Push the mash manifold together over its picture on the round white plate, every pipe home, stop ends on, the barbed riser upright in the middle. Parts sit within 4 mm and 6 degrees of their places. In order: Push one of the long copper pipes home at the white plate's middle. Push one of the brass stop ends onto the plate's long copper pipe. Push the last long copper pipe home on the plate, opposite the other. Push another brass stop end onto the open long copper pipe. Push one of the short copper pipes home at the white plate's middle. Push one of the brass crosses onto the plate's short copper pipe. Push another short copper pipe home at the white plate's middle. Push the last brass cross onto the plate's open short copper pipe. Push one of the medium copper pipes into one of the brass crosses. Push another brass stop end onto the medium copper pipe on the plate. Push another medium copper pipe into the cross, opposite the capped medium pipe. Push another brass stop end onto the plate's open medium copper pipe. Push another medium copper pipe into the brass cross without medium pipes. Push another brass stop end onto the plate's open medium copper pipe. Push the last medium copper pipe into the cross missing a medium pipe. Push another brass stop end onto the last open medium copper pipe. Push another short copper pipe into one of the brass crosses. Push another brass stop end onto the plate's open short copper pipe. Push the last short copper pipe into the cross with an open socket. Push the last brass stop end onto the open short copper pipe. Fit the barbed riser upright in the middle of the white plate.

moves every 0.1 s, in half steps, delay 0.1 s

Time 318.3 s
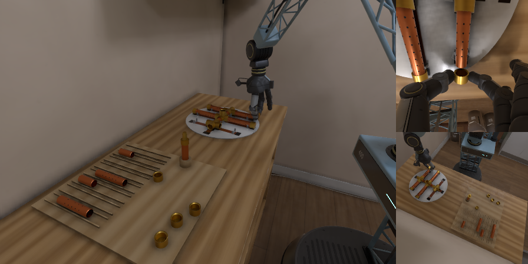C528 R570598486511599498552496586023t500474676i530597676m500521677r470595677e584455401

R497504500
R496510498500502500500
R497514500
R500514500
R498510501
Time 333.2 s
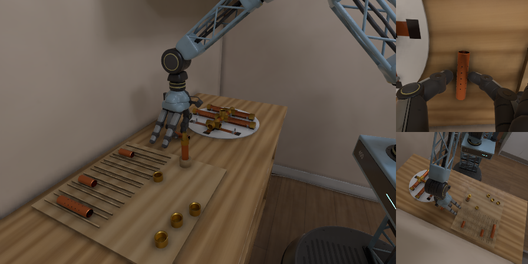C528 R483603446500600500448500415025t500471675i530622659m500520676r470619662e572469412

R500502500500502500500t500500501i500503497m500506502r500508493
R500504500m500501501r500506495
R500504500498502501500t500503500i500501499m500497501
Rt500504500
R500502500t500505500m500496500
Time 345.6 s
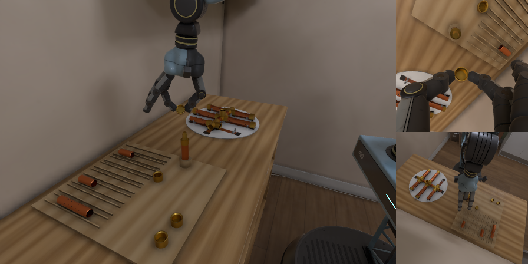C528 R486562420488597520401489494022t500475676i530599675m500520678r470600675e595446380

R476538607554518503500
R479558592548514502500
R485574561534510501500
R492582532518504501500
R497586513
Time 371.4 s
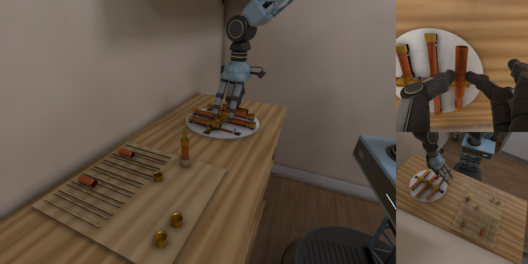C528 R537581456499600497448497414016t500476675i530594677m500516677r470600674e613442404

R499570498
R502552499e469516512
R502532499e478510505
R499514498e490506503
hold
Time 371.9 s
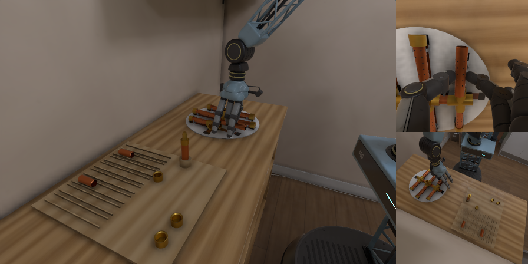C528 R537597456499600497448497414016t500476675i530594677m500516677r470600674e604447409

hold
R500498500
R500500500
R499504498499500496500
R499508498498500494500
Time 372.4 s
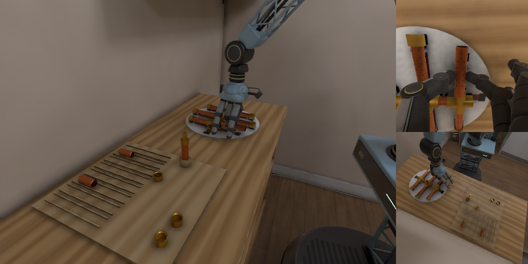C528 R537598456499600498448497414016t500476675i530594677m500516677r470600674e604447409

R499514498
R502514499
R497510500
R494504502
R489502506
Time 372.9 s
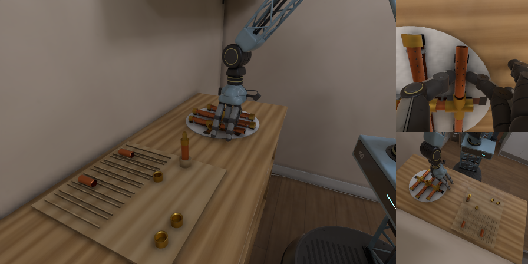C528 R536601456501600497448498414016t500476675i530594677m500516677r470600674e601449411

R486500508
R483500511501500502500
R485500510
R488500507503500503500
R494500505
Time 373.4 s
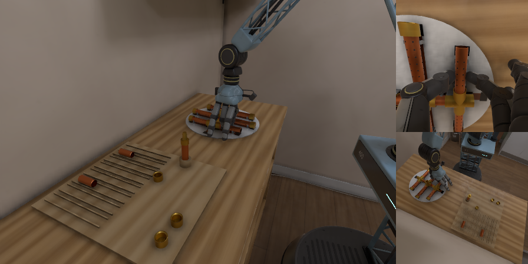C528 R532601458500600498448498414016t500476675i530594677m500516677r470600674e599450412

R497500503
hold
hold
hold
Rt500507498m500491497r500499500
Rt500502499m500497499
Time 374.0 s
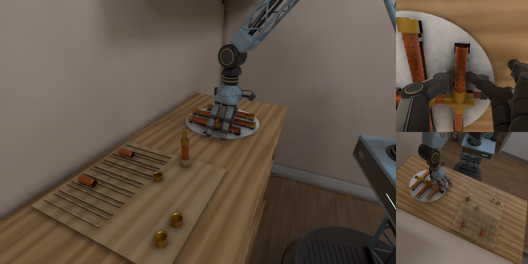C528 R532601458500600498448498414016t500476675i530594677m500516677r470600674e599450412

Rt500499500m500501500r500501500
Rr500501500
Rt500499500
Rt500499500m500500499
Rt500496500m500502499
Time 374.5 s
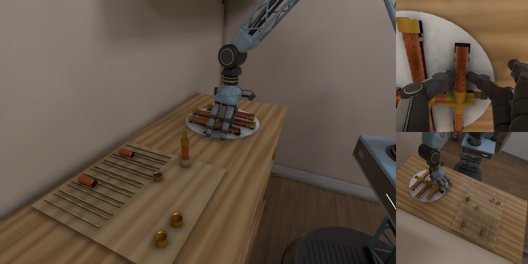C528 R532601459499600498448498414020t500475675i530594677m500518678r470600674e599450412

R500498500t500498500i500502499r500501499
R500492500t500495500i500506497m500506500r500504497
R499482496500502500500t500494500i500517491m500510501r500513492
R488468482501512504500i500519489r500516490
R475456463505522509500t500497501i500518488r500516489
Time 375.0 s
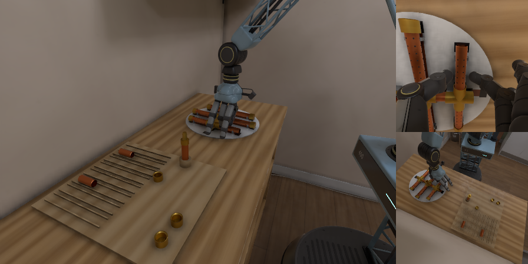C528 R532598458499600498447498415033t500469675i530605672m500525677r470608670e600449411

R462456443507532512500t500500501i500514490r500510492
R453464432511540514500t500501500i500511492r500506495
R450472432511542514500t500501500i500507494r500505496
R456474436513538513500
R461474442512534511500i500502498r500505496e507488451
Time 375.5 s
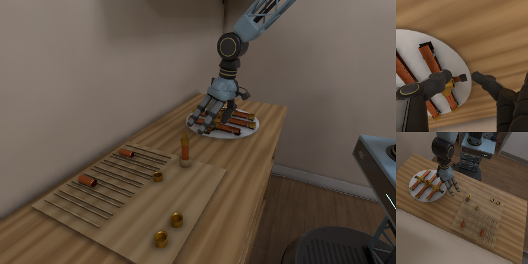C528 R521589443489599508423497436037t500468676i530622659m500529678r470621660e604444397

R461476442510534510500i500505496e508492462
R460478445512534508500e505494471
R459478446512532508500i500503497r500502498e497498471
R460476447512532508500e494498474
R460478445513532507500e489502473
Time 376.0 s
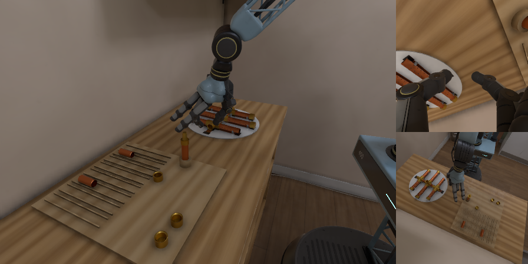C528 R510583429485596523408495461037t500468676i530625656m500529678r470623659e605442387

R459478443514534504500e479506468
R457478440514536504500e470510460
R455476438517538505500
R450474432518540503500
R444470424520544502500
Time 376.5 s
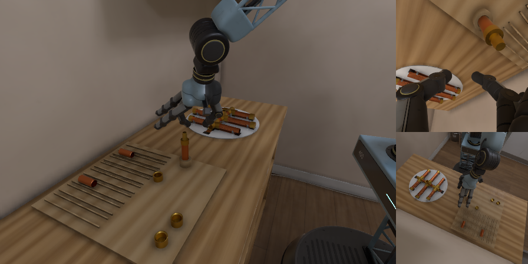C528 R498576413493591541400494495037t500468676i530625657m500529678r470623659e596445374

R437468419523550500500
R431466412524556498500
R430468410525554496500e396572445
R435474416523550494500e395582459
R442482428519546492500e396590470
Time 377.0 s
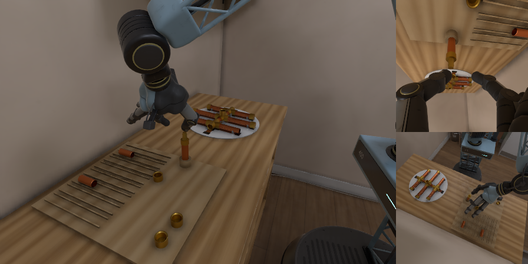C528 R482567391517581557408492539037t500468676i530625656m500529678r470623659e574460360

R449498436517542492500e403594478
R453512445514538492500e408598479
R462530456511530491500e420594477
R473552470508520494500e436580485
R486570483505512496500e453562499
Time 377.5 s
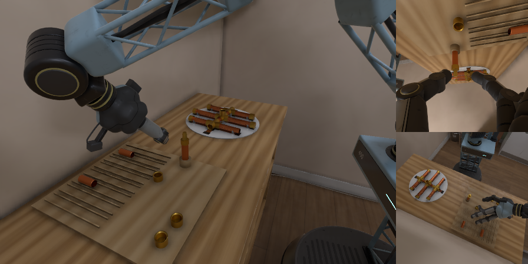C528 R472569378538573557422491562037t500468676i530625656m500529678r470623659e555479355

R495576497
R498566501
R501546502
R501526502
R500510500
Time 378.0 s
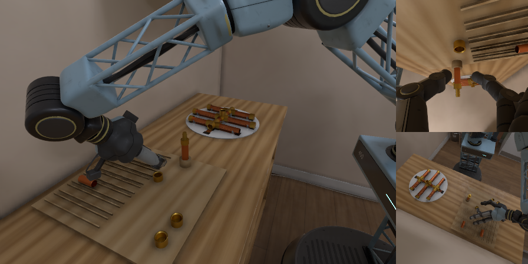C528 R470585377541571557425491565037t500468676i530625656m500529678r470623659e547490354

R500502500
hold
hold
R502510499
R502522499
R502534499
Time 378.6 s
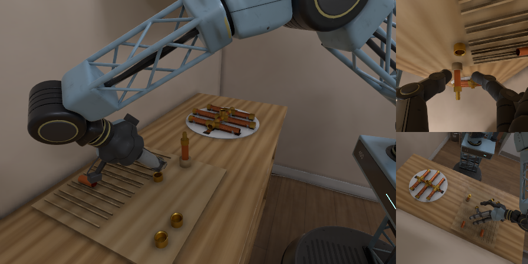C528 R471588377541571557424491565037t500468676i530625656m500529678r470623659e547491354

R502540499
R502542499
R500540500
R500530500497500500500
R500520500
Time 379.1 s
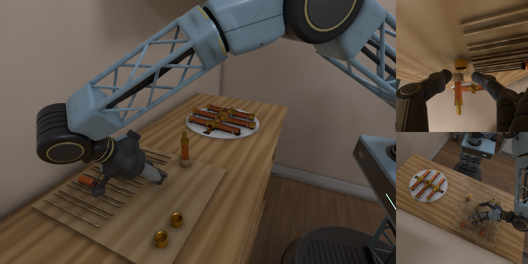C528 R471597377541571557424491565037t500468676i530625656m500529678r470623659e545494354

R500508500
hold
hold
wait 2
R499506498501502502500
R497510497t500502500m500499500r500502498
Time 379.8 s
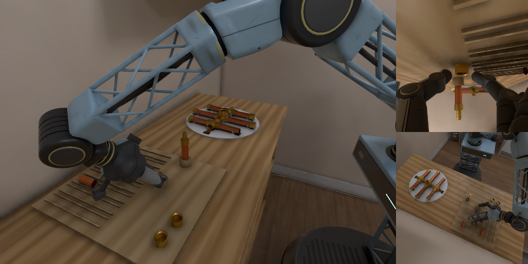C528 R471599376541572556425492565037t500468676i530625656m500529678r470623659e544496354

R497512497t500505500m500496500
Rt500505500
R500502500t500505500m500496500
Rt500505500m500496500
Rt500505500m500496500
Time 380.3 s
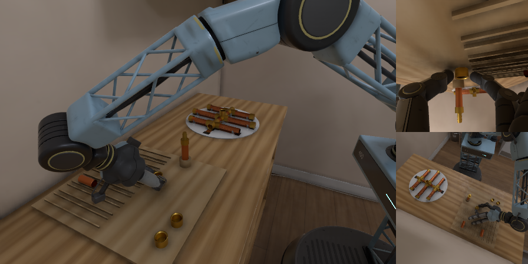C528 R470601376541572556425491566028t500473676i530625656m500525678r470622659e543497353

Rt500505500m500496500
Rt500505500m500495500
Rt500501500m500499500
Rt500505498i500497503m500492497r500501499
Rt500510496i500493506m500484494r500497502
Rt500514494m500478491r500493505
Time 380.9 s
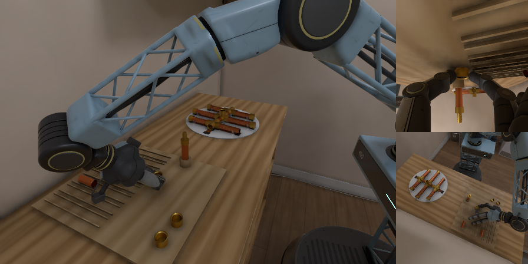C528 R470601376541572556425491566022t500477676i530625657m500523678r470622659e543497353

R501494502t500509497i500492506m500486495r500492506
R501476502t500505498i500492506m500492497r500494504
R500456500i500492506r500498502
R500432500i500492505
R500416500i500492505r500502499
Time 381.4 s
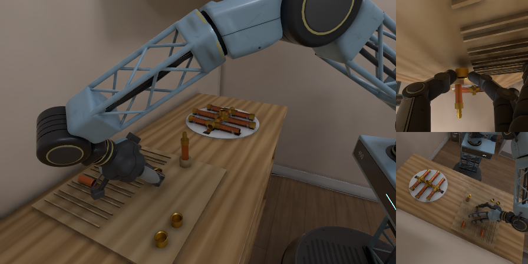C528 R470596376541572556425491566020t500478675i530613666m500522678r470606671e544495354

R500406500i500492505
R500404500i500492505e520464509
R503406503500498500500t500506498i500492505m500490497e524462511
R509412508498494501500t500508497i500494503m500488496
R518430516492486506500t500509497m500486495
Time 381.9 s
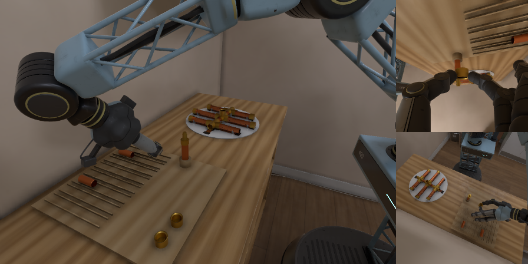C528 R470573376540572556425491565020t500478676i530601674m500522678r470607671e551485355

R529450526486476508500t500511496m500484494
R536462535483472511500t500509497i500498501m500486495r500501499
R539478535480468514500t500510496i500497501m500484494
R541490539477464513500t500512495m500482493
R545494543476462512500t500513495m500480492
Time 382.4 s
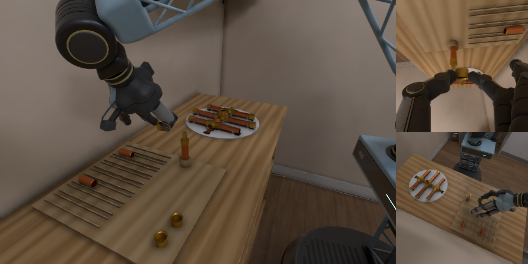C528 R478561384520583553412491547019t500478675i530596676m500521677r470604673e574459365

R545496543473462511500
R548496546470460511500m500479492
R550498549469458510500e602442544
R550498552468458508500e594452540
R546498548470460504500
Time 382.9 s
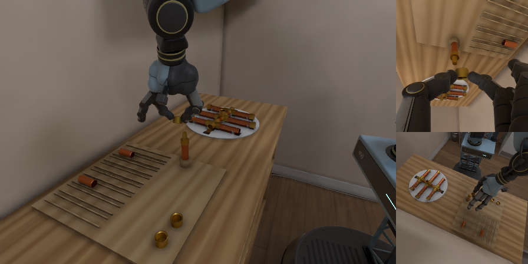C528 R488561394498593536402491518019t500479675i530595676m500521677r470603673e594446375

R542498549470462501500
R539500545472462500500
R539502545472462497500
R540502547471462495500
R539502545471462493500
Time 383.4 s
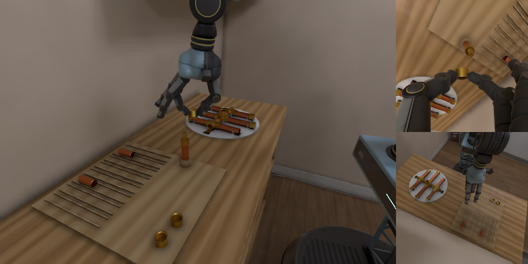C528 R501561406488599506402490481019t500479675i530595676m500521677r470603673e611440387

R540500547471462493500
R544502552469456487500
R551504559466450484500
R554508567464446478500
R559514570462438472500
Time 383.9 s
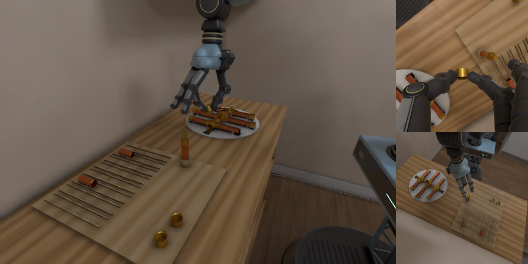C528 R511562417499598480413489451019t500479675i530595676m500521677r470603673e610442399

R561528572464436468500
R556550566468442467500
R542564549477454472500
R523576528488472482500
R511580514497488490500
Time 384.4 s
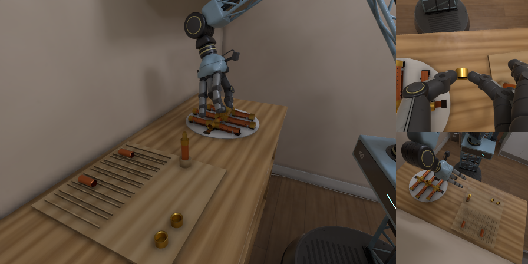C528 R526572434539584462446487417019t500479675i530595676m500521677r470603673e592458423

R505580503
R500580500
R500576500
R500566500
R500546500
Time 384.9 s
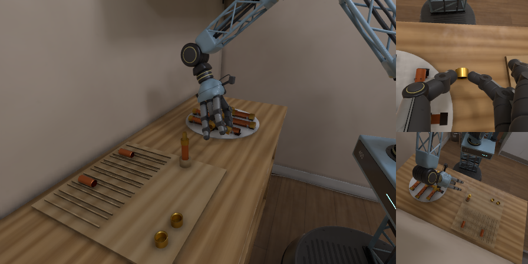C528 R528593435542582462448488415019t500479675i530595676m500521677r470603673e585467428

R500526500
R500510500t500512496m500481493
R500502500500500500500t500508498i500499500m500488496r500504497
Rt500505499m500492498
R500500500
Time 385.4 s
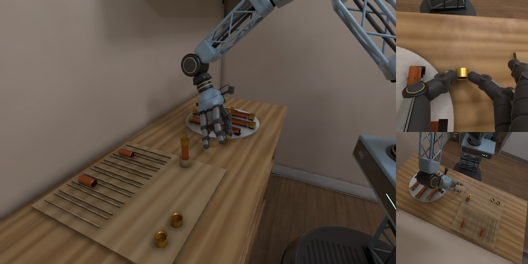C528 R528598435542582462448488415019t500478675i530594676m500521677r470603673e583468429

Rt500506498i500501500m500491497
R500504500r500506496
R500508500
R500516500
R499518498503500503500
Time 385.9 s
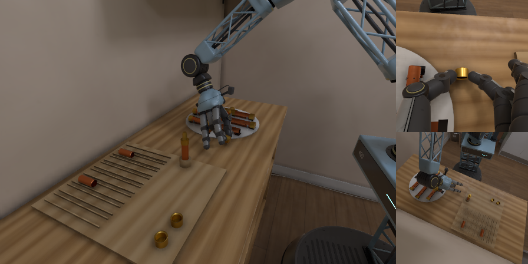C528 R527599435542582462448488415020t500478676i530595676m500521678r470602674e583469429

R499518498509500511500
R502512499515502516500
R503508497515502516500
R503508497513502513500t500507498m500489497
Rt500508497m500486495
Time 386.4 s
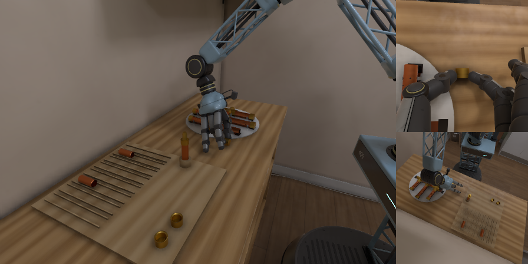C528 R527602434535588469448490415020t500478675i530595676m500522677r470602674e586465426

Rt500510497m500483495
Rt500511496m500481494
Rt500512496m500479493
Rt500508497m500487496r500504498
Rt500501500m500498500r500501500
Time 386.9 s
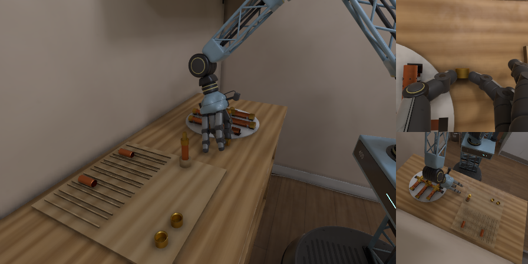C528 R527602434532590471448491415020t500479675i530595676m500522677r470602674e587463425

Rt500499500m500501500
hold
R500504500t500499500m500500499
R500500500t500499500m500500499
R501498502t500494500i500505497m500503500r500505497
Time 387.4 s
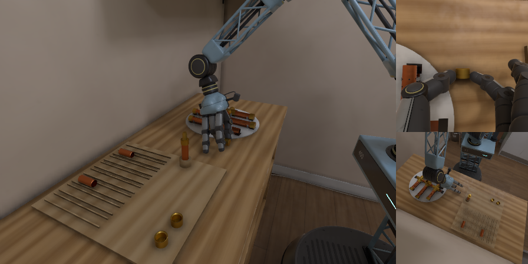C528 R527602434532590471448491415025t500476676i530595676m500525677r470601675e587463425

Rt500490500i500516491m500507501r500509494
R500498500501500502500i500520489m500507501r500515490
R502496499505498506500t500495500i500520488m500504500r500511492
R505494496513498516500i500514490m500501500r500516488
R508496494521496529500i500509492m500499500r500511491
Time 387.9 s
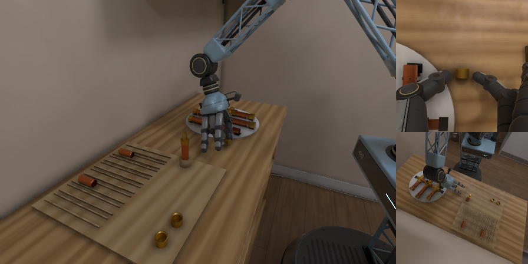C528 R528602434530592474449492414040t500467676i530617664m500531678r470611668e588462424

R509500492526494535500r500510492
R508502494522494531500i500505496r500505496
R505502496516496520500i500503497r500505496
R502500499r500504496
R502498499503500503500i500505496
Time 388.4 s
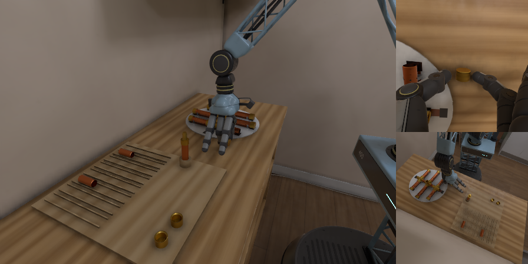C528 R529603433508599491454496411039t500467676i530619662m500530678r470622660e599451414

Ri500508493r500503497
hold
R500502500500502500500i500504496r500503497
R503504497500506500500r500503497
R506504495498508501500t500502500m500497500r500504496
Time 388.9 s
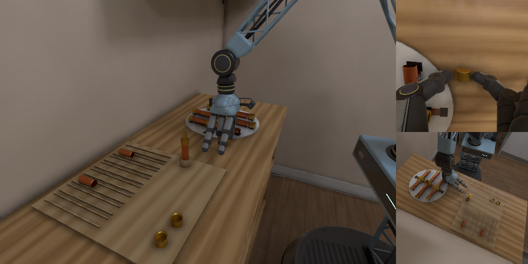C528 R529603433507599491453496412039t500467676i530625657m500530678r470620661e600450413

R505502496t500505500m500495500
hold
Rt500505500m500495500r500505496
Rt500505500m500495500
Rt500505500m500495500
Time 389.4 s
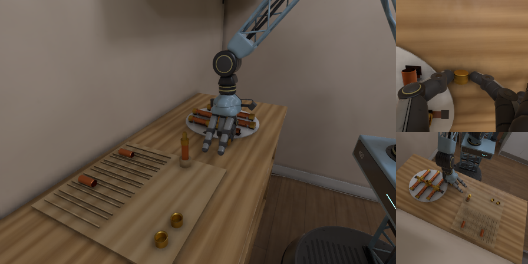C528 R530603432506599491450495413028t500473676i530625657m500524678r470623659e601450413

Rt500504500m500495500
Rt500501499i500499501m500497499
Rt500504498i500496504m500492497r500498502
Rt500508497i500493506m500487495r500493506
Rt500509497i500493506m500486495
R503494503t500510497i500492506r500492507
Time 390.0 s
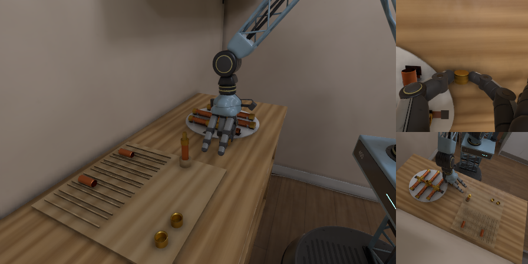C528 R530603432506599491450495413024t500474675i530622660m500521678r470623659e601450413

R512484511i500492506r500492506
R529466526500502500500i500492506r500492506
R548456544i500492505r500492506e538476477
R563456559500502500500i500492505r500492505e541474475
R566472562500502500500i500492505r500495503e535482482
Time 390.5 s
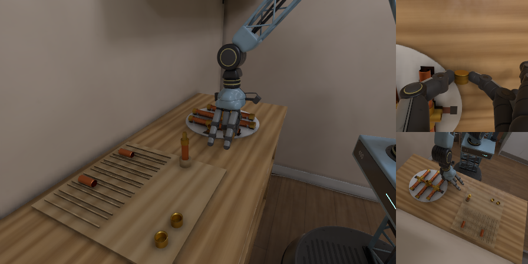C528 R537596439506599491449495414023t500475675i530609669m500521677r470610669e608445409

R558498556i500492505r500498501e516494497
R543518540500502497500i500493504r500497502e499502506
R524526520
R509520508
R501510502
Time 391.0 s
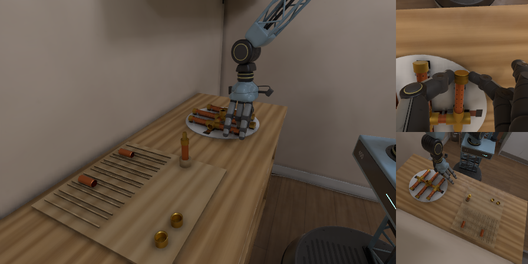C528 R548597449506599490448495415023t500475675i530599675m500521677r470604672e610445410

Ri500499500r500501499
hold
hold
R499504498i500497501r500498501
R497510497
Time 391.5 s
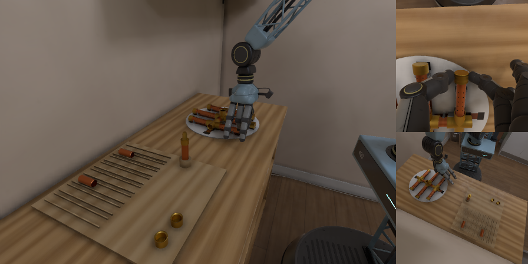C528 R548598450507599490448495415023t500475675i530598675m500521677r470604672e609445411

R499516498r500496502
R498516501
R497510503
R494504502r500497501
R489500506
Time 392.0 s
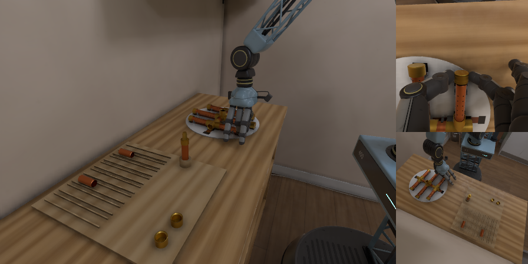C528 R548601450507599490448495415023t500475675i530595676m500521677r470600674e607447412

R485500510
R483500511r500497501
R485500510
R488500507
R491500505
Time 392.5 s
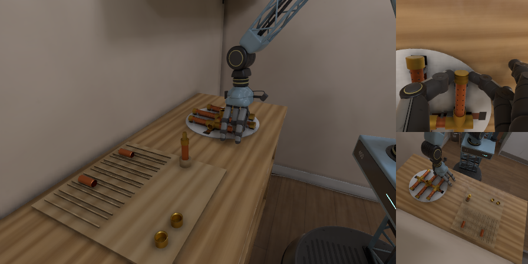C528 R544601452507599490448495415023t500475675i530595676m500521677r470596676e605448414

hold
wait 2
Rt500505499m500493498
Rt500501500m500499500
Rt500499500m500501500
hold
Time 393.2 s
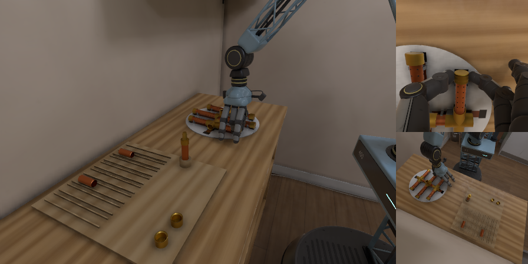C528 R543601452507599491448495415024t500474676i530595676m500522678r470595676e604449414

Rt500499500m500500499
Rt500498500m500501500
Rt500494500i500502499m500505500r500502499
Rt500497500i500510495m500503500r500510495
R500490500t500493500i500512494m500505500r500512494
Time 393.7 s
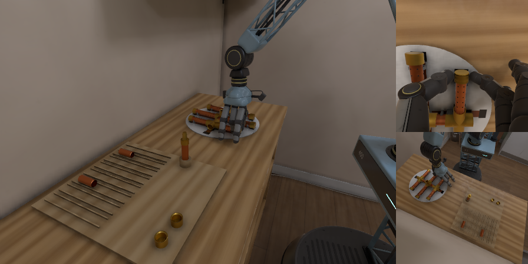C528 R543601452507599491448495415031t500471676i530596676m500525678r470596676e604449414

R500474500t500490500i500518489m500507500r500516491
R502448499t500489500i500516489m500510500r500516489
R502426499t500489500i500515489m500512500r500515489
R500410500i500510492m500510500r500512491
R496406498t500496500i500507495m500506500r500508494
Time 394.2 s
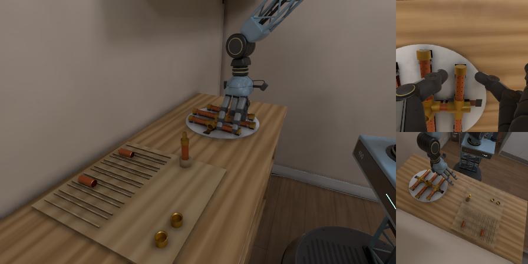C528 R543589452506599491448495415055t500459676i530619661m500537678r470618662e609445410

R478414489502490499500i500504497
R454426481502478499500r500501499
R422452468501464502500
R399476458501454502500i500502498
R386492451501448502500r500502498
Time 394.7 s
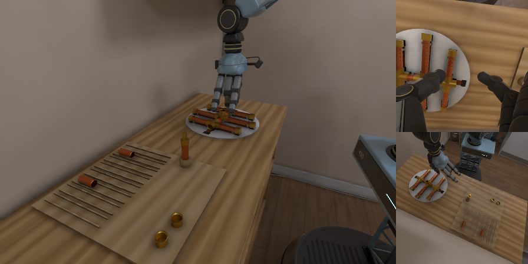C528 R529571446507600494469496405061t500457676i530622659m500541678r470623659e611443404

R382496449503446503500
R383496451501446504500
R385496449501446504500
R383498451501446504500
R383498451501446504500
